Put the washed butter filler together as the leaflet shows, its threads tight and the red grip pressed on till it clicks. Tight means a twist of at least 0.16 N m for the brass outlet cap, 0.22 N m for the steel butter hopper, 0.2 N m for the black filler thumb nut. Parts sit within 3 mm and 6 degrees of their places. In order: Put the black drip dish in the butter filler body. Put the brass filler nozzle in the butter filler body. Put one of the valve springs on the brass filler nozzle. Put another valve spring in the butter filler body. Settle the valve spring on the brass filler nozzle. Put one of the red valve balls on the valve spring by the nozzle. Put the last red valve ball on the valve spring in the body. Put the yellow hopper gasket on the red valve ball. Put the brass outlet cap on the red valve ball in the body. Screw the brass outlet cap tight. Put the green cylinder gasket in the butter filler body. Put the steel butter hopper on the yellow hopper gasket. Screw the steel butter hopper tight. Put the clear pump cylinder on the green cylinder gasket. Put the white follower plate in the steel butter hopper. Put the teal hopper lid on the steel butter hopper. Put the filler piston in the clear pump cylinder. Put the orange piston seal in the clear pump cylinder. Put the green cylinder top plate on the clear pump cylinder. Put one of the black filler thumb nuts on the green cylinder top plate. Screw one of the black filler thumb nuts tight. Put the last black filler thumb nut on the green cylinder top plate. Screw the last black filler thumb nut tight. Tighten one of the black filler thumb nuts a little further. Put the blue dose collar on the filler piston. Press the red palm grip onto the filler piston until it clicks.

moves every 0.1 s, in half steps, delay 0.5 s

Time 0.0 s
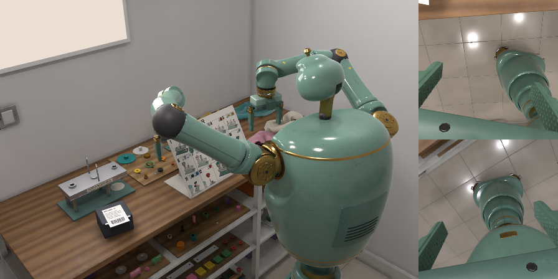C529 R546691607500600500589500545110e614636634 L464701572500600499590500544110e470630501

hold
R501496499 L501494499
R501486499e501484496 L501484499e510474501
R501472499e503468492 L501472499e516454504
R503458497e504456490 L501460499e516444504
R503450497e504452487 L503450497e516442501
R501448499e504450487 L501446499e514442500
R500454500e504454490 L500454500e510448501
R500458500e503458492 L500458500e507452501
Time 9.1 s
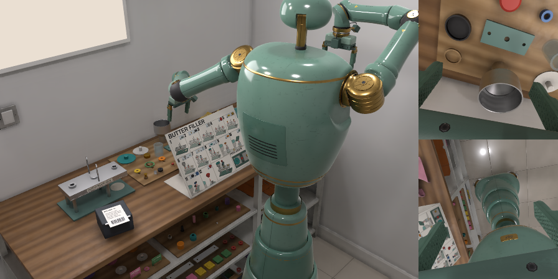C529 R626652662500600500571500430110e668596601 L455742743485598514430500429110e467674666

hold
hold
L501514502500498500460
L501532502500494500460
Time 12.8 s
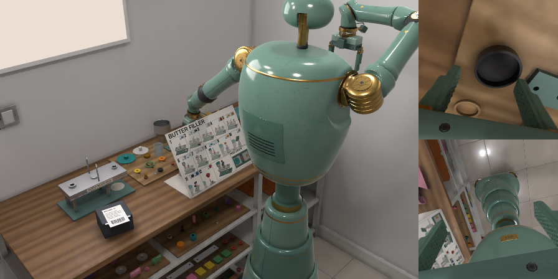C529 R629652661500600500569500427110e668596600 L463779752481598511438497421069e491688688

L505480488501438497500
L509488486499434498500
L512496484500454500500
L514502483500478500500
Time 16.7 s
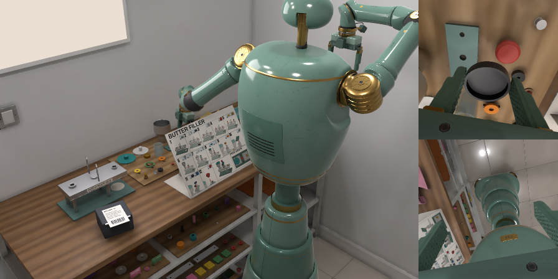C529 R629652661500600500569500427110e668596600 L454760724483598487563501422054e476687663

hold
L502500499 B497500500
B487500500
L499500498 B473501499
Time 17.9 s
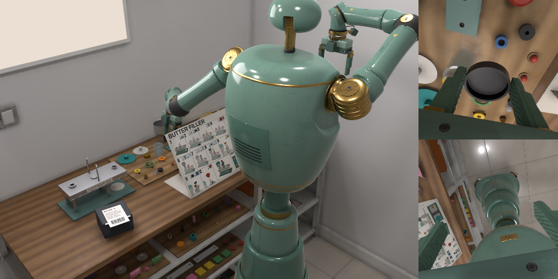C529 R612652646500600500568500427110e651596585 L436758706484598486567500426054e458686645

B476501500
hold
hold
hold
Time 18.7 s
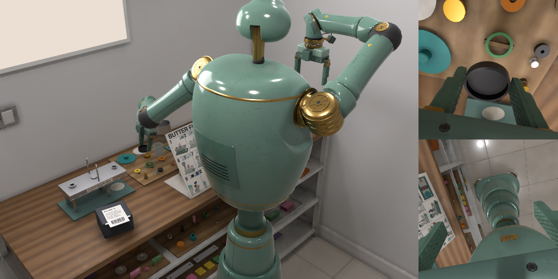C529 R590652626501600500568500427110e629596565 L414758686484598486567500426054e436686625

L496482434500500504500
L493478411
L490476389497500504500
L490476376498498505500e515500381
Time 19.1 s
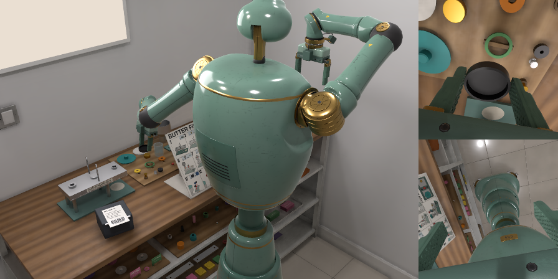C529 R590652626500600500568500427110e629596565 L413757684484598486567501426054e435686623

L491482373498498505500e547524377
L493492377498500505500e556520388
L494510396498500505500e552514411
L495528414497500504500e556522436
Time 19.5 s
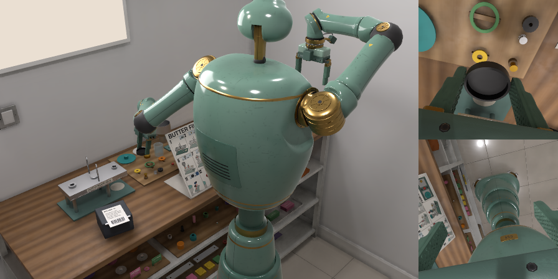C529 R590652626500600500568500427110e629596565 L413754670481597487567503426054e433684611

L495554437497498504500e553528463
L497574456498498505500e541524483
L498586476e528524501
L499582489500500504500
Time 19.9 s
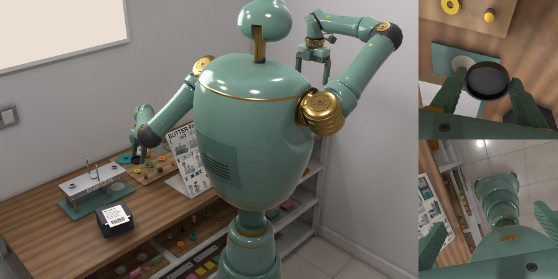C529 R590652626500600500568500427110e629596565 L411751642477596486567506426054e443686581

L500566496
L500544500
L500522500
hold
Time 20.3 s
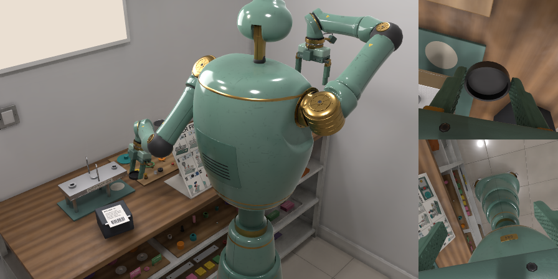C529 R590652626500600500568500427110e629596565 L410765632475596485567506426054e451692577

hold
hold
L491500509
L481502519
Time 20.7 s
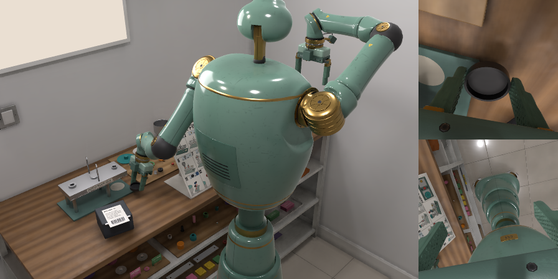C529 R590652626500600500568500427110e629596565 L410775631473595485567507426054e453695580

L471504527
L466504530
L462504534
L458504536
L458504536
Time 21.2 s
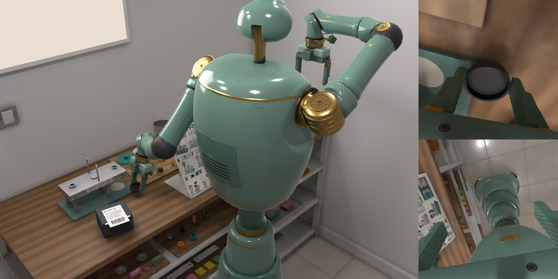C529 R590652626500600500568500427110e629596565 L410775632473595485567507426054e452695580

L460504535
L466502530500502500500
L474502523
L484506513
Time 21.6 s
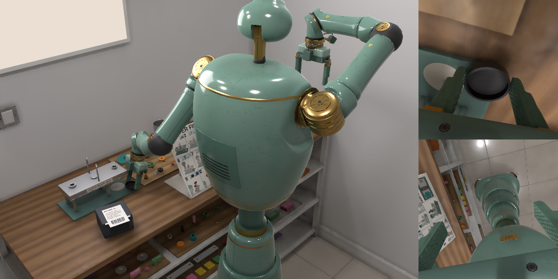C529 R590652626500600500568500427110e629596565 L403777638474595485567507426054e448695589

L492508507
hold
hold
L500500500
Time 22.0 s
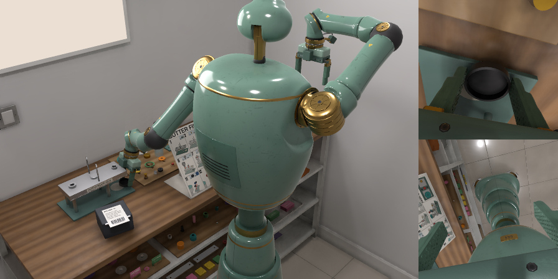C529 R590652626500600500568500427110e629596565 L394778645474595485567507426054e443694599

hold
L500500500500500500511
hold
hold
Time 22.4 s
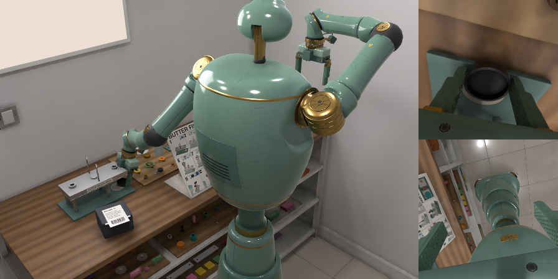C529 R590652626500600500568500427110e629596565 L392779647473595485567507426054e443694603

hold
L501500502502500499500
L513500511509500491500
L526500522516502483500
L530500527520502478500
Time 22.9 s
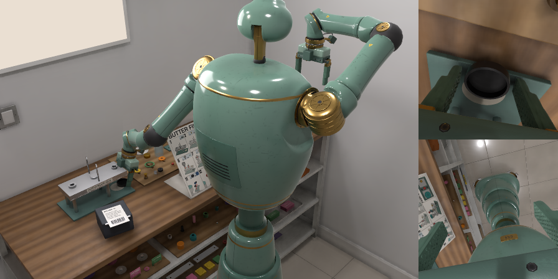C529 R590652626500600500568500427110e629596565 L392779647473595485567507426065e443694603

L528500526518502479500e509506495
L517500516513500486500
hold
hold
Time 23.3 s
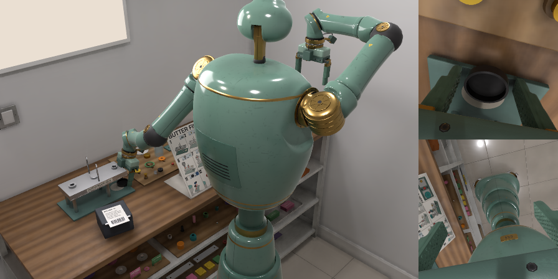C529 R590652626500600500568500427110e629596565 L394779650479597490567507426065e443694602

L500498500
L500498500500500500464
hold
hold
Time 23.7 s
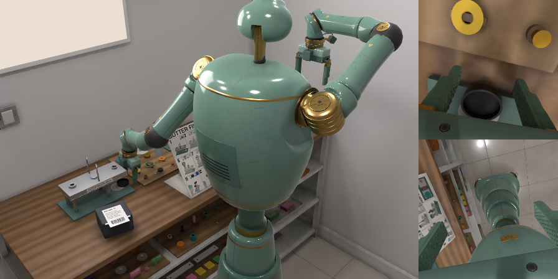C529 R590652626500600500568500427110e629596565 L398780653489599500567507426065e444695601

hold
L499500498
L492500493
L485500485498500501500
L481498481494500506500
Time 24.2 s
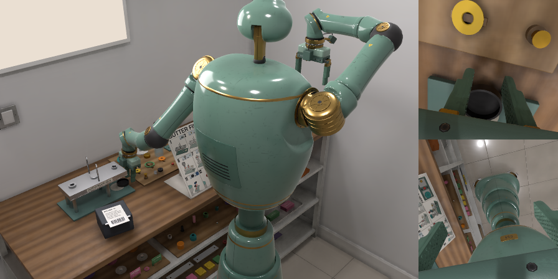C529 R590652626500600500568500427110e629596565 L398779653489599500567507426029e444695601

L481498481489500513500
L482500483484500517500
L483500484482498521500
L486500487484498517500
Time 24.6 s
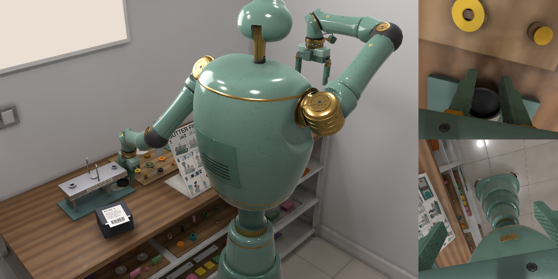C529 R590652626500600500568500427110e629596565 L397780652489599499567507426029e443695601

L493500492490498510500
L497498495496500505500
hold
L500500500
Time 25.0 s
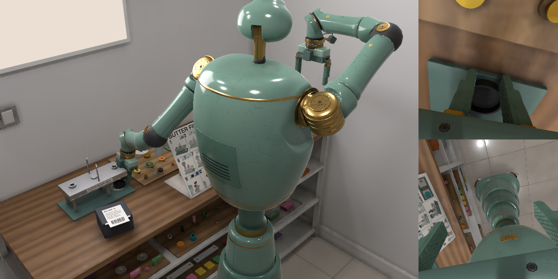C529 R590652626500600500568500427110e629596565 L393779648478597489567507426029e443694602

L502500504503500496500
L514500513516502483500
L526500522529502469500
L518498517525502475500
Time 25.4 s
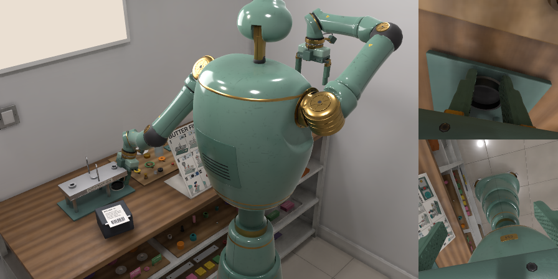C529 R590652626500600500568500427110e629596565 L392779647473595485567507426029e443694602

hold
hold
hold
L502482499499500498497
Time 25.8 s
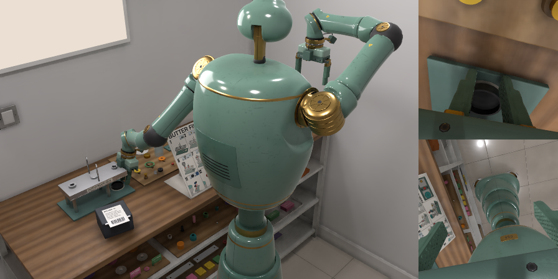C529 R590652626500600500568500427110e629596565 L394780650484599495567507426029e443694601

L502462499499498498497
L502446499499490498500
L504444500499478498500e497492481
L518460504501452497500
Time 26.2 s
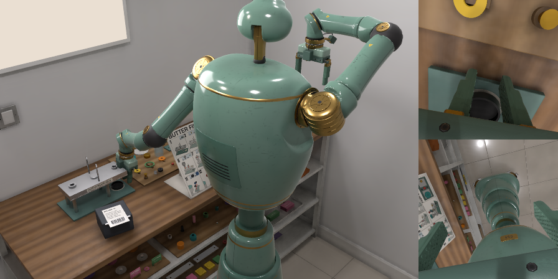C529 R590652626500600500568500427110e629596565 L395779651489599500567507426029e443694600

L533478510502428495500
L539494513501418493500
L542504514501416493500
L543510516502416495500e531530515
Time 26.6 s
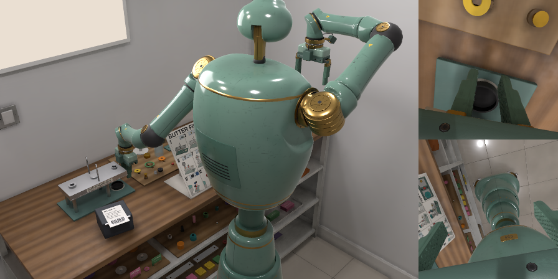C529 R590652626500600500568500427110e629596565 L396771651490599499570507429026e441692597

L543512516504416495500e537532514
L542514514504414495500e538530511
L540516515504420498500e537528510
L535514515504444498500
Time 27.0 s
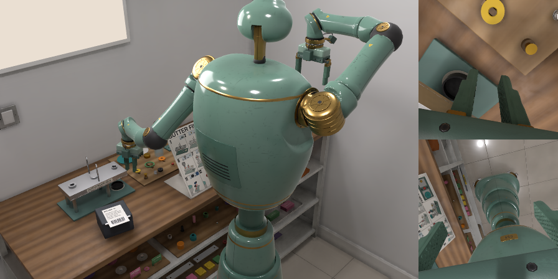C529 R590652626500600500568500427110e629596565 L403767653495600496598504481026e444695597

L529510512502470499500
L516506505500486500500
L505502502500496500500
hold
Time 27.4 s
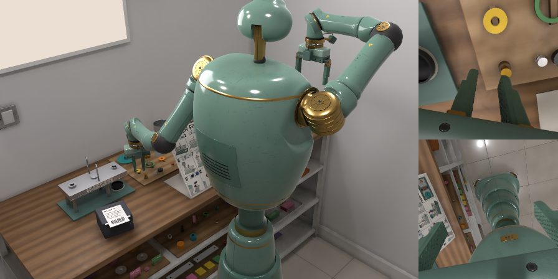C529 R590652626500600500568500427110e629596565 L412770656499600498591502541026e452701599

L500500500
hold
hold
hold
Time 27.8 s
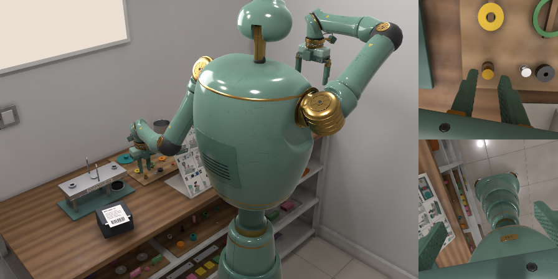C529 R590652626500600500568500427110e629596565 L416772658499600499584501554026e455703600

L499500498
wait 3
L499510498
L501520497
L501520497501500502500
L500514500
L500508500
hold
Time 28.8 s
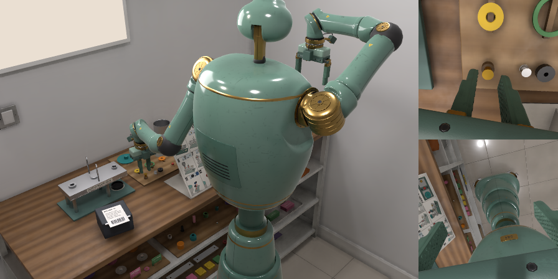C529 R590652626500600500568500427110e629596565 L416772658499600499584501553026e455703600

hold
L500498500500500500483
hold
hold
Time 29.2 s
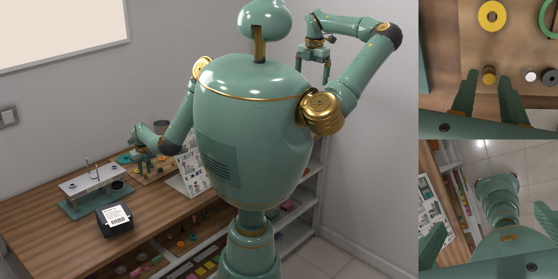C529 R590652626500600500568500427110e629596565 L416776658499600499585502553026e456704601

hold
L499496498500500500495
L496480497
L493460495500498500500
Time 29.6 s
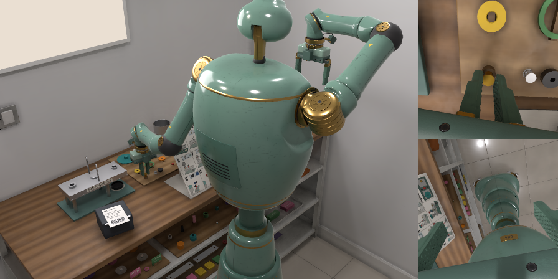C529 R590652626500600500568500427110e629596565 L416776658499600499585502553014e456704601

L479438486500494500500
L464420479499490498500
L446406472499488498500e464472481
L434400465499488498500e458466482
L424414461500488500500
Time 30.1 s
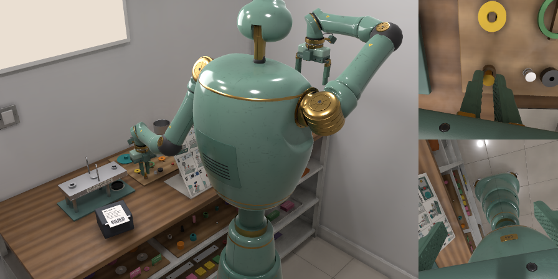C529 R590652626500600500568500427110e629596565 L415773658499600499584502554014e455703599

L421434459500488500500
L424462459500490500500
L431484465500492500500
L452506474500494500500
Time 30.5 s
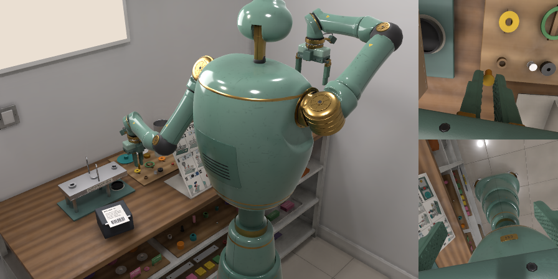C529 R590652626500600500568500427110e629596565 L407756653499600499580502560014e448697594

L474516485
L489514492
hold
hold
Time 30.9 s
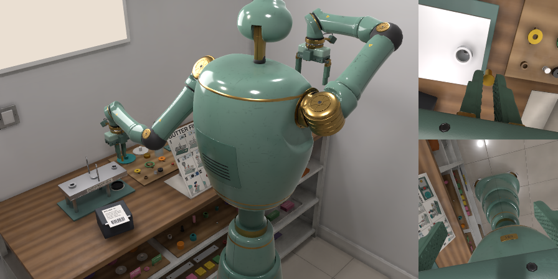C529 R590652626500600500568500427110e629596565 L393744645499600499576501565014e442691593

hold
L500502500
L501506502
L501508502498500501500
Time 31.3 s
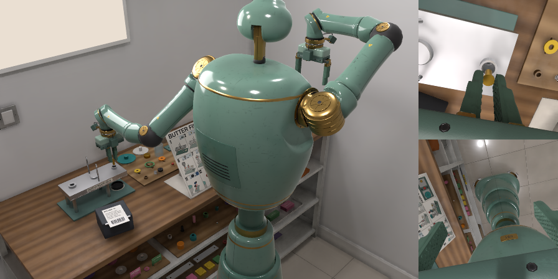C529 R590652626500600500568500427110e629596565 L386746641499600499574501567014e440690594

L500508500
L500508500
L500510500
L500510500
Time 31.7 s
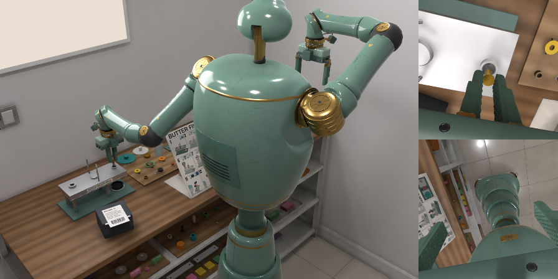C529 R590652626500600500568500427110e629596565 L386747641499600499574501567014e440690594

L500510500e507508505
L500508500
L500508500
L500510500
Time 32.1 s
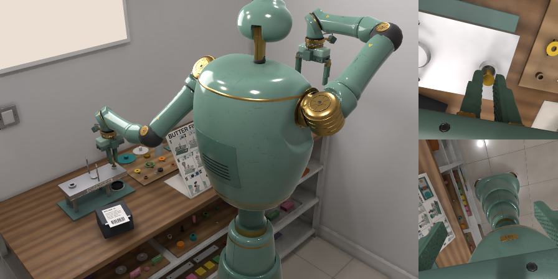C529 R590652626500600500568500427110e629596565 L386749642499600498574502567014e440690595

L500510500
L500508500
hold
L499502498
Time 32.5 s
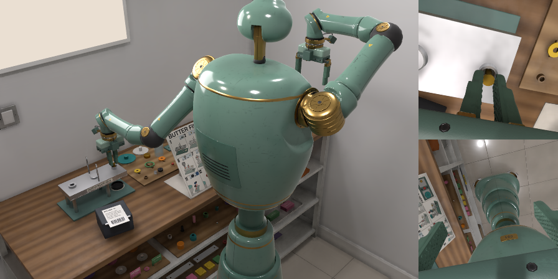C529 R590652626500600500568500427110e629596565 L386751642499600498574502567014e441691596

hold
hold
hold
Le493490492
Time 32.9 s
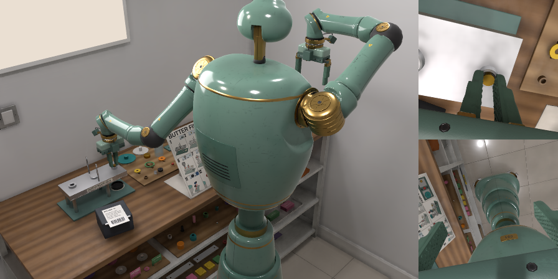C529 R590652626500600500568500427110e629596565 L386753642499600498574502567014e441692596

Le481472481
Le468456474
L500498500e463446474
Le464444481
Le467444486
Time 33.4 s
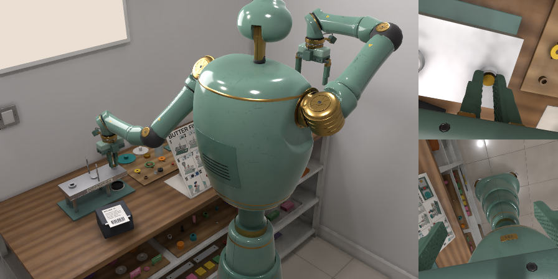C529 R590652626500600500568500427110e629596565 L385753642499600498574502567014e441691596

hold
Le492486498
hold
hold
